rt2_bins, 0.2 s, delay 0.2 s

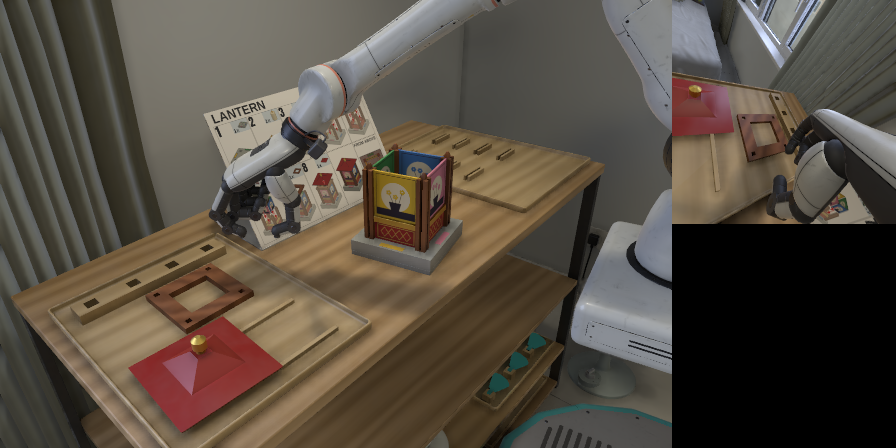R 704 287 101, 3 2 -100, 84 53 3, 25, tips 24 34 155, 23 99 156, 9 62 106, -14 57 94, -30 55 85. Base. Camera 102 884 585, 51 -71 -49, -83 -56 -6

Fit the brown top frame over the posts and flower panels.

0 135 135 119 128 127 156 208 128 128 128 128 128 128 128 128 128 128 128 128 128 128 128 128 128 128
